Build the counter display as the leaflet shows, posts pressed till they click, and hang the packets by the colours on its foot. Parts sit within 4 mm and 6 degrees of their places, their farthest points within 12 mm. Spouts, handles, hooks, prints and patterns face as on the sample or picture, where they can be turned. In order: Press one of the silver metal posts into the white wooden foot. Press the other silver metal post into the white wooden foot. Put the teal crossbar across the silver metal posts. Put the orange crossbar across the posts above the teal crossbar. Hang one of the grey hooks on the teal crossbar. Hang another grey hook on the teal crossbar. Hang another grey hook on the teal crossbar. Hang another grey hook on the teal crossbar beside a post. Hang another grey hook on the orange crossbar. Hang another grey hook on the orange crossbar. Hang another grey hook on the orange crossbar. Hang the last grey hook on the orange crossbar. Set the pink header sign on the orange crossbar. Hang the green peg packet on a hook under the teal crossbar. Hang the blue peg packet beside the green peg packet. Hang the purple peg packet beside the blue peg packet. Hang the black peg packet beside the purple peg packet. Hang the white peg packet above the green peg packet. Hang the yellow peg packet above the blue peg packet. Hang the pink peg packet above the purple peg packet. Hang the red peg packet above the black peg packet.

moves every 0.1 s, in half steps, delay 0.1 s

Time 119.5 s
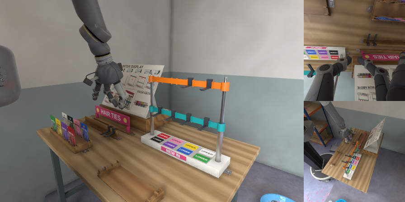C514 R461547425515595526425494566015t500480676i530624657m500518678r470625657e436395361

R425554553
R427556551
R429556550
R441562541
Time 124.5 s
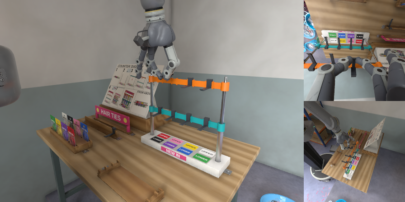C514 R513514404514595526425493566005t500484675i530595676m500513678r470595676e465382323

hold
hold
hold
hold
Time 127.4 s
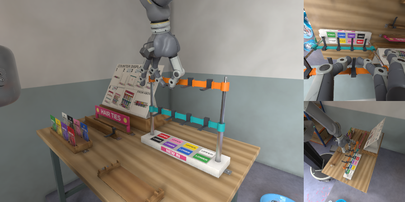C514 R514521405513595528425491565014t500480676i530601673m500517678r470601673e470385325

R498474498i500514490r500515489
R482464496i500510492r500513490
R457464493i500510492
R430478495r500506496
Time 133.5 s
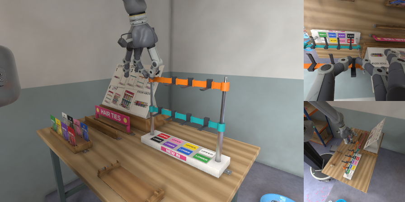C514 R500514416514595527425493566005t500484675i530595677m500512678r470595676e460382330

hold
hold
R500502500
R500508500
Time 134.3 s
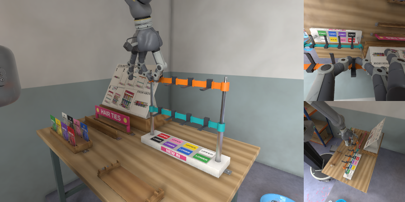C514 R501516417514595528425492566005t500484675i530595677m500512678r470595676e462384332

R500514500
R500514498
R500514498
R500512500
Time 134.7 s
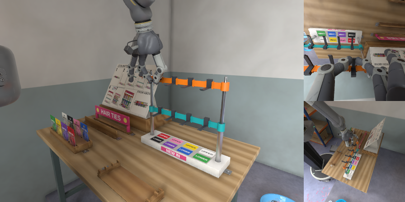C514 R502519417514595528425492566005t500484675i530595677m500512678r470595676e463385333

R500510500
R498504500
hold
hold
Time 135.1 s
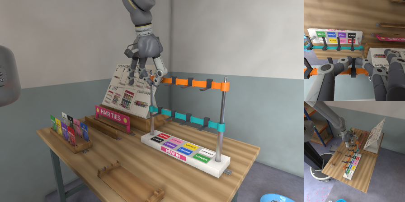C514 R501521417514595528425492566005t500484675i530595677m500512678r470595676e463385334

hold
Rt500505498m500493497
Rt500502499m500498499
Rt500499500m500501500
Rt500498500m500502500
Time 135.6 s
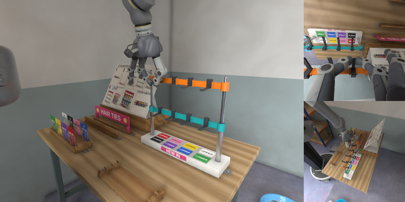C514 R501521417514595528425492566007t500483675i530595677m500513678r470595676e463385334

Rt500496500m500503500
Rt500495500m500504500
Rt500490500i500514492m500511500r500514492
Rt500493500i500517491r500517491
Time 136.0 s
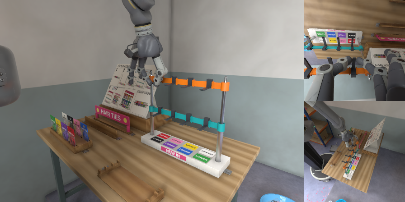C514 R501521417514595528425492566015t500479675i530595676m500517678r470595676e463385334

Rt500495500i500517490r500517490
Ri500515489r500515490
R500498498i500510492r500513490
R500486498i500510492r500510492
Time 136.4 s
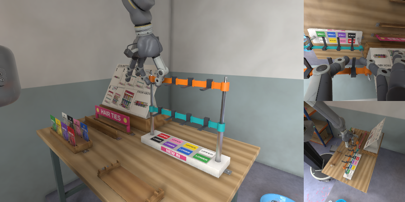C514 R501521417514595528425492566029t500473675i530616664m500525678r470616664e463385334

R498470498i500506495r500506495
R496452498
R499444496i500501499
R498450498i500503497
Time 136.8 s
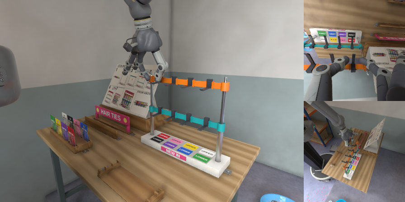C514 R501513416514595528425492566030t500473675i530622659m500526678r470624657e460381329

R498466498
R498484500i500503497
Ri500503497
hold
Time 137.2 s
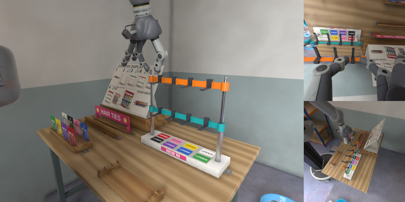C514 R500507416514595528425492566030t500473675i530622659m500526678r470625657e458380326

R502500500
Rt500499501
R500500500t500490504i500499501m500509503r500495504
Rt500469507i500489508m500530505r500485511
Rt500449503i500478514m500545503r500474517
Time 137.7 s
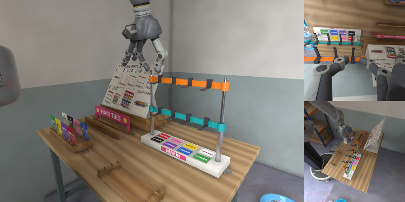C514 R501507416514595528425492566039t500468678i530621660m500530680r470622659e458380326

Rt500446497i500472516m500554497r500472517
Rt500461494i500479511r500480511
Rt500477494m500521495
hold
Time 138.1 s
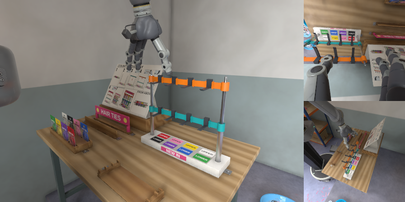C514 R501507416514595528425492566150t500414678i530593677m500587680r470593677e458380326

Rt500496498
R498500502t500502499i500495500m500497500r500495500
R487500506502506502500t500511499i500488500m500488500r500487500
R474502511502512502500t500511500i500489500
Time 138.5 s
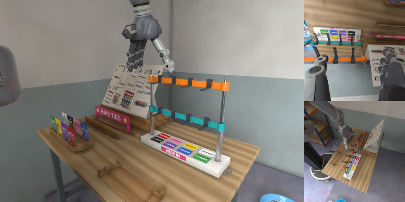C514 R500507416514595528425492566152t500411676i530587679m500588679r470588678e457380327

R466502514500516502500t500510499i500490499m500490499r500489499
R462502515500518504500t500508500i500489500m500490500r500489500
R464502516500518504500t500507500i500489500m500489500r500488500
R464504516500518504500t500506500i500488500m500488500r500488500
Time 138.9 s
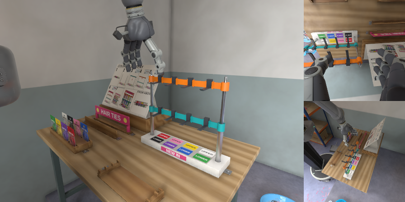C514 R493507419515595526435490575126t500423676i530572678m500573678r470572678e453380330

R462504517500516504500t500506500i500489500m500489500r500488500
R462502517500516504500t500507500i500489500m500489500r500488500
R464502516500518504500t500508499i500489500m500488500r500488500
R464502516500518504500t500509499i500489500m500489500r500488500
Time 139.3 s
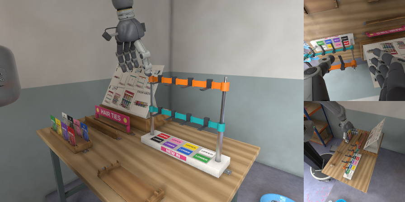C514 R485508423515596524445488583105t500430676i530559678m500559678r470557678e449380333

R464504518500516504500t500510500i500488500m500488500r500488500
R464504518500516504500t500510500i500488500m500488500r500488500
R464504516501518504500t500511500i500488500m500488500r500488500
R466504518501518504500t500511500i500488500m500488500r500488500
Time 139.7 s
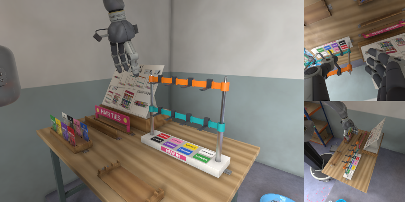C514 R477509427516596521457487590080t500441676i530545678m500544678r470543678e446381337

R468506518500516504500t500510500i500488500m500488500r500488500
R469508520500516504500t500512500i500488500m500488500r500488500
R471510521500518504500t500512500i500487500m500487500r500488500
R473512521500518504500t500512500i500489500m500489500r500495500
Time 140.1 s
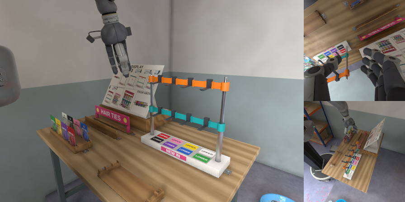C514 R469511431515597519470486594054t500453676i530530678m500530678r470528678e444382342

R475512525502518502500t500512500i500494500m500494500r500495500
R477516525502516502500t500512500i500496500m500496500r500497500
R479518526500516504500t500513500r500497500
R481520526500518504500t500505500r500499500
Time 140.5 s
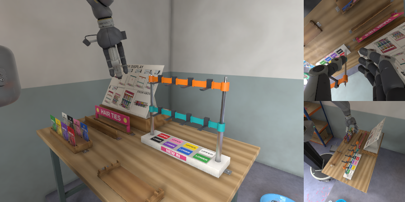C514 R464514436516597518483485597032t500467676i530522678m500522678r470522678e442386348

R484520528501518504500t500503499i500498499m500498499r500497499
R484522528501516504500t500504500i500500499m500500499r500499500
R484522528500516504500t500503499i500499499m500499499
R486522531500518504500t500505499i500498500m500498500r500499500
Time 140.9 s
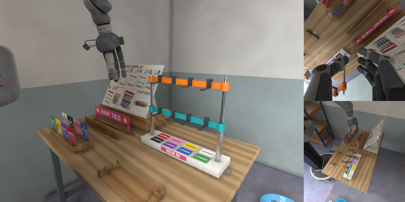C514 R460519442515598515497485599024t500473676i530520678m500520678r470520678e441390355

R486524531501518504500t500506498i500497499m500497499r500497499
R486524529501516504500
R486522529500516504500t500499500i500502500m500502500r500501500
R484522530500518504500t500500501i500501500m500501500r500501500
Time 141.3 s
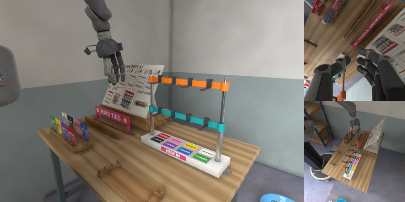C514 R457524449513598513511485598017t500478674i530518677m500518677r470518677e439396363

R484524530501518504500t500499502i500503501m500503501r500503501
R486522529502516502500t500500501r500502501
R486522529502516502500
R486524531501518504500
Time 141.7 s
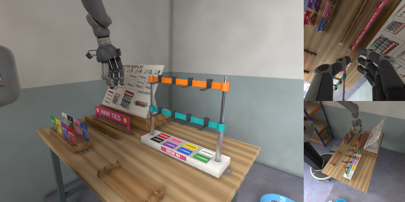C514 R454529455513599511525486596020t500477676i530520678m500520678r470521678e437402369

R486524531500518504500
R486522529500518504500
R484522528501518504500
R484522528501516504500
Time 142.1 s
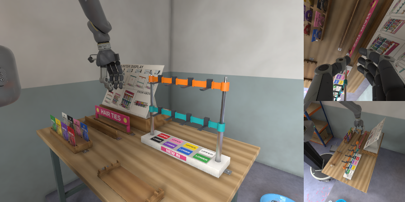C514 R451534462511599509538487591021t500477676i530521678m500521678r470521678e436410375

R486524531501516504500
R486524531501518504500
R486524529500518504500
R486524529500516504500
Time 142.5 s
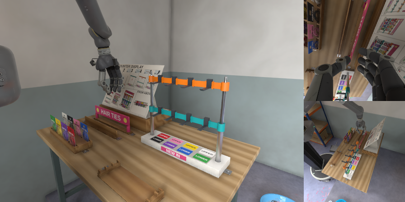C514 R447539469509599508551488585021t500477676i530521678m500521678r470521678e434418381

R486526531501516504500
R484530530502518502500
R484534528502516502500
R485536524501514504500
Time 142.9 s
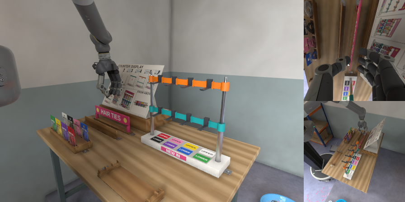C514 R444546475508599507562490578021t500477676i530521678m500521678r470521678e432428386

R489538521502510502500
R492540515500506502500
R493542509
R495544505502502500500
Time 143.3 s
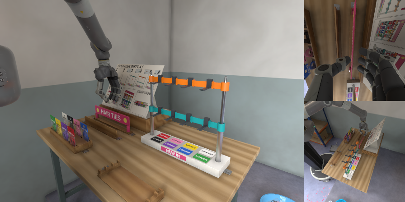C514 R442554479506600506567492574021t500477676i530521678m500521678r470521678e432437390

R496544503
R498542504
R498544504
R500544502
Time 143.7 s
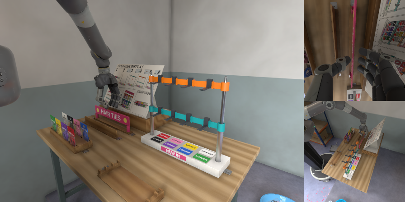C514 R441563480506600507568491573021t500477676i530521678m500521678r470521678e431442391

R500538500
R500530498
R500518498
hold
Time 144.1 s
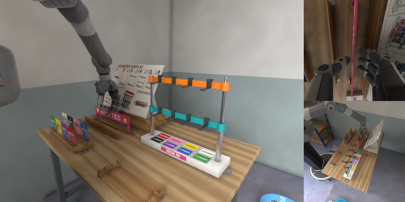C514 R441572480506600507568491573021t500477676i530521678m500521678r470521678e431449393

hold
hold
hold
Rt500504500i500497500m500497500r500495500
R500500500t500505500i500496500m500496500
